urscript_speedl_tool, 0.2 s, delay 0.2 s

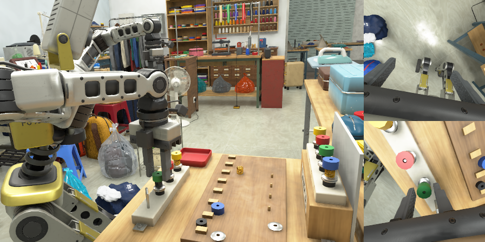R -72 302 632, 0 100 0, 84 0 -55, 36. L -119 165 1263, 0 100 0, 38 0 -92, 110. Base. Camera 377, -2 27 96, 100 6 0

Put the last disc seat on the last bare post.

speedl(in_tool([-0.009, 0.025, -0.068, 0.00, 0.00, -1.06]), a=5) # right
rq_move(172) # right
speedl(in_tool([0.000, 0.000, 0.000, 0.00, 0.00, 0.00]), a=5) # left
rq_move(0) # left
set_base([0.000, 0.000, 0.00])
